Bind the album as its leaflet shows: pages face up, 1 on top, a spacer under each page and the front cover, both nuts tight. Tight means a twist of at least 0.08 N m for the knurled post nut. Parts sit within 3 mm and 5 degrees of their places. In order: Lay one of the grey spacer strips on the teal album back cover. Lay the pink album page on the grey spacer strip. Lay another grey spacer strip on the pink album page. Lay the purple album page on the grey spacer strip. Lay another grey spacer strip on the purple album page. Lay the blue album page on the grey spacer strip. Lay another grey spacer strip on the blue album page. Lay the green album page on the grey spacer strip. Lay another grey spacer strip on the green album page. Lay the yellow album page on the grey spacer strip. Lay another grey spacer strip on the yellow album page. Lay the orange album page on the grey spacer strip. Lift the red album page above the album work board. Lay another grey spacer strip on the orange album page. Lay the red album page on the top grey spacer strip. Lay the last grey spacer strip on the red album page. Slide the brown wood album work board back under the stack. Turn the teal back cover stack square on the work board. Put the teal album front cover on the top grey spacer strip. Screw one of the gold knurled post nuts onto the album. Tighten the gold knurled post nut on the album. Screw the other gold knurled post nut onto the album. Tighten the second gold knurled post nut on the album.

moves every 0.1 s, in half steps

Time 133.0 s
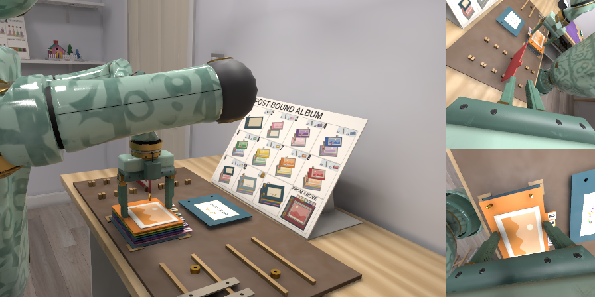C514 R465589447501600499585500553092e504513391 L434556532528564428433460438022e357538537

L508508516522514474500
L506508515522514474500
L506508515521516476500
L509508514521514476500
L508506513517512478500
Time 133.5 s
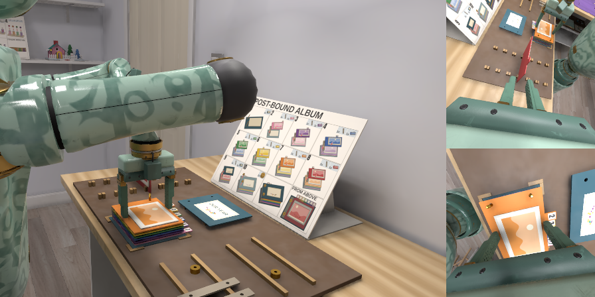C514 R465589447501600499585500553092e504513391 L437559537535570438417493445022e356537537

L502502507510508487500
hold
hold
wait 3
L500498497
hold
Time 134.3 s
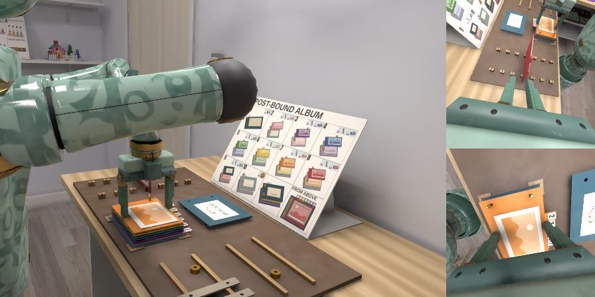C514 R465589447501600499585500553092e504513391 L437559538537571440415500447022e355537537

hold
L498500499
hold
L499504492
L497514478
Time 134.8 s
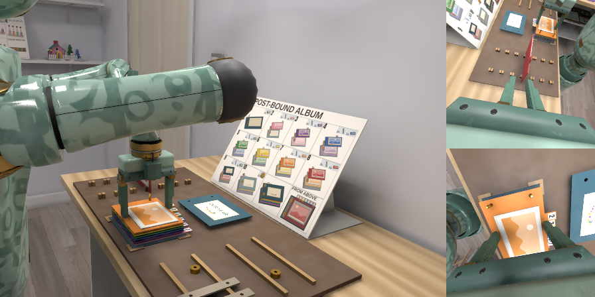C514 R465589447501600499585500553092e504513391 L437560537537571440415500447022e355538537

L495526464
L498534453498500499500
L503536452
L511538458
L514534468
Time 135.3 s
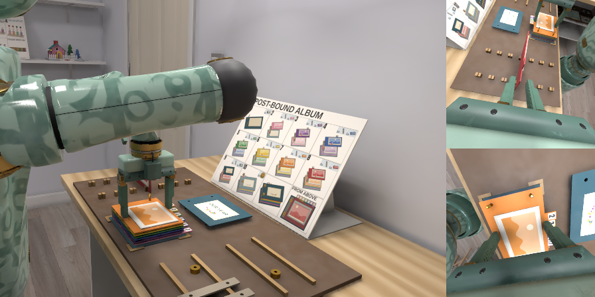C514 R465589447501600499585500553092e504513391 L439570526537570439415500447022e350540535

L514526475
L508516483
L503506492
hold
hold
L498498499500500500478
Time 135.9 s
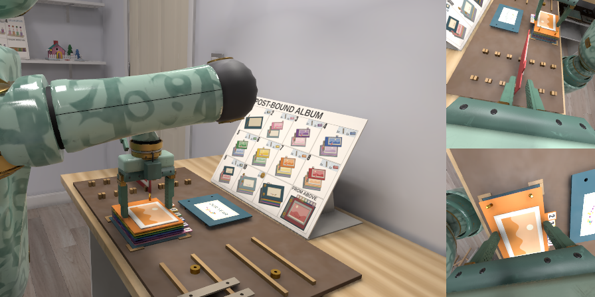C514 R465589447501600499585500553092e504513391 L440573523537570439415500447022e351542535

hold
hold
L498500499500500500500
hold
hold
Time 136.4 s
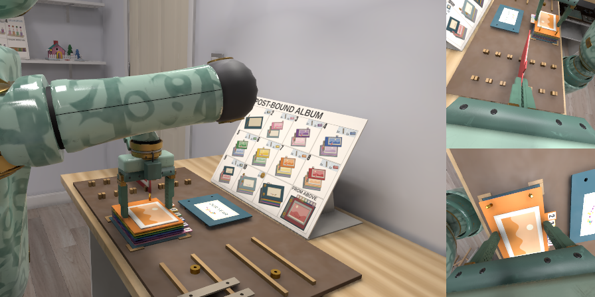C514 R465589447501600499585500553092e504513391 L440573523538570440415500447001e350542535

L498496499
L498472499
L497444498
L497424498498498503500
L497418498493494510500
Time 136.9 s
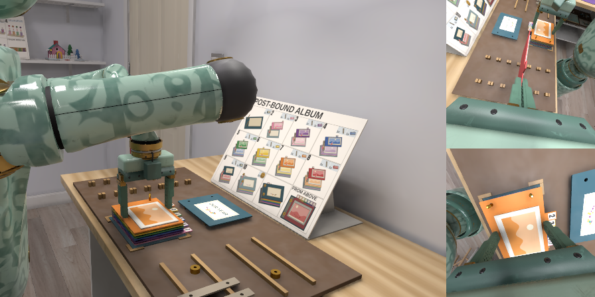C514 R465589447501600499585499553092e504513391 L440561523537570439416498446001e351539536

L494436495485490516500
L489460494480486523500
L488480493478484526500
L489488494477484528500
L488492493477484528500
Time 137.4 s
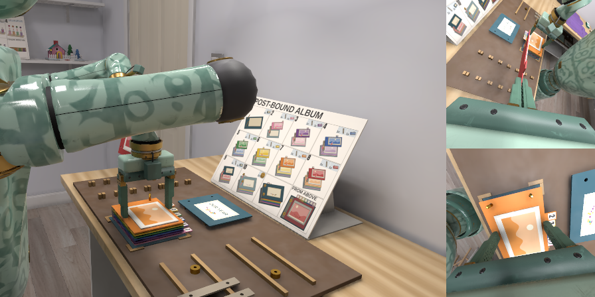C514 R465589447501600499585500553092e504513391 L437553522530566431427469439001e355538537

L488494493477484528500
L488494493477484528500
L490492493478484526500
L490492493478484526500
L490492493477484528500
